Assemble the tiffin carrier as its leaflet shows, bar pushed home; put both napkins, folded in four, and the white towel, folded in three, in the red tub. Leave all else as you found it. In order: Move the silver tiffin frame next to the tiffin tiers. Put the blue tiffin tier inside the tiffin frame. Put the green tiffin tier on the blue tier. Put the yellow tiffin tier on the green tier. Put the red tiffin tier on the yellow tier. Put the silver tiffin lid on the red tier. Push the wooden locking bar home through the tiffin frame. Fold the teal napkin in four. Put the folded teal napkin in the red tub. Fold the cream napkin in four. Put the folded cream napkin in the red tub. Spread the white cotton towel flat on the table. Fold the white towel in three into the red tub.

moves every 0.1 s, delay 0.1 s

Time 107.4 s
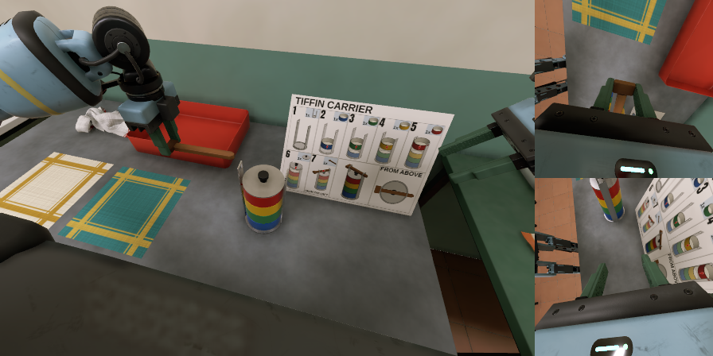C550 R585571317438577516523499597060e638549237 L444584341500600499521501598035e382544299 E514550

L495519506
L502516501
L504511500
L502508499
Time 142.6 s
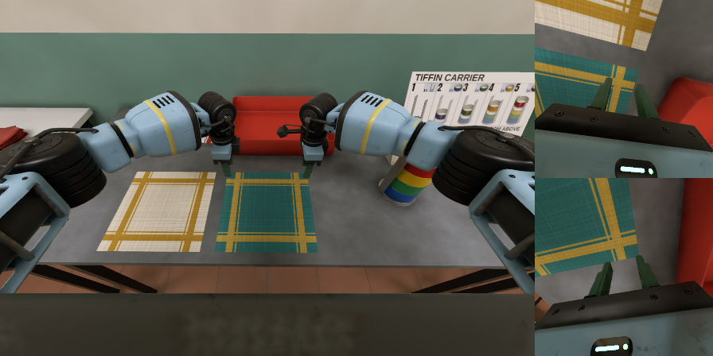C552 R532631358500600500500500600042e582563302 L470632357500600500500500600041e420564300 E500552

L499504500
R500502500
L500500500
hold
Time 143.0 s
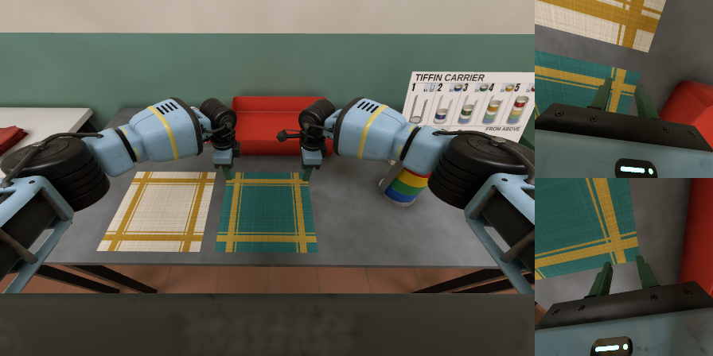C552 R531633359500600500500500600042e581563302 L470633358500600500500500600041e420565300 E500552

L500501500
R500502500 L500503500
R499505500 L500506500
R498510499 L501510500
R498514499 L501514500
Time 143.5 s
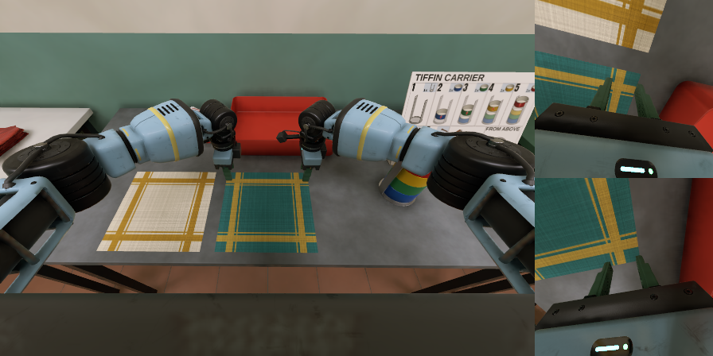C552 R531635359500600500500500600042e580565302 L470635358500600500500500600041e421566300 E500552

R499514500 L501514500
R499511501 L500511500500500499500
R499509500 L500508500
R500507500 L500507500
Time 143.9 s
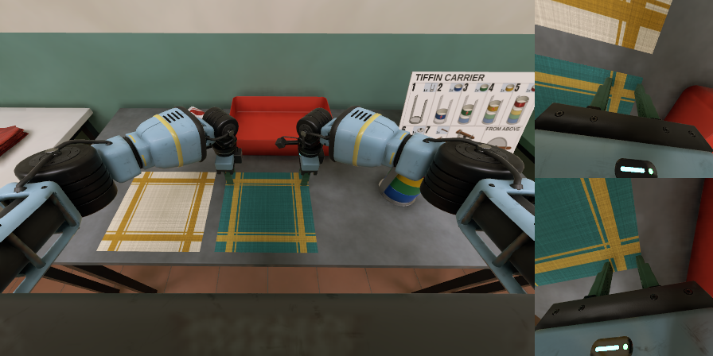C552 R531640358500600500500500600042e579567301 L470641358500600500500500600041e422569299 E500552

R500504500 L501505500
R500504500500500499497 L500503501
hold
R500504500500500500500
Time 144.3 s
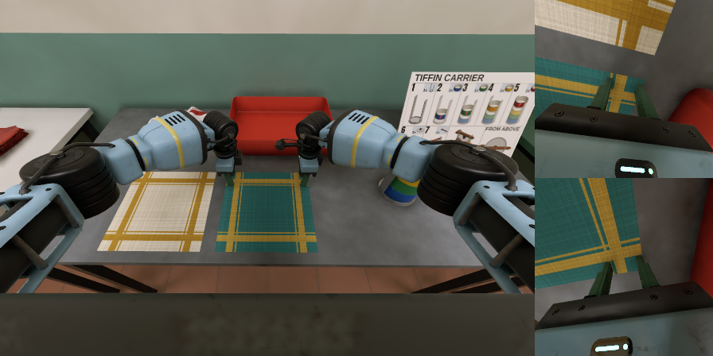C552 R531642359500600500500500600040e578567302 L470642358501600500500500600041e423569300 E500552

L500502501500500500497
L500502501500500500496
hold
L499502501500500500503
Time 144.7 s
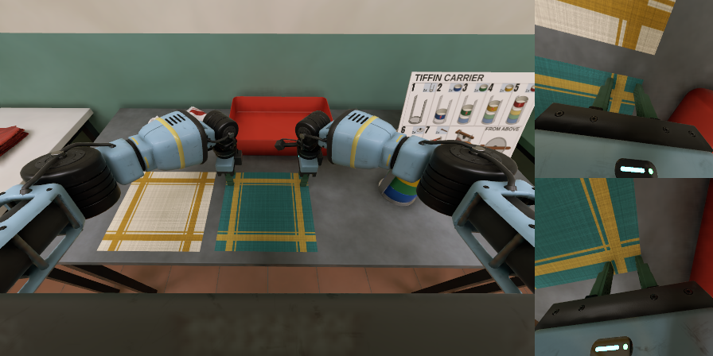C552 R530641359500600500500500600039e578567301 L470642358501600500500500600037e423569300 E500552

hold
hold
R501503500
R501502500500500500496 L499502500500500501495
hold
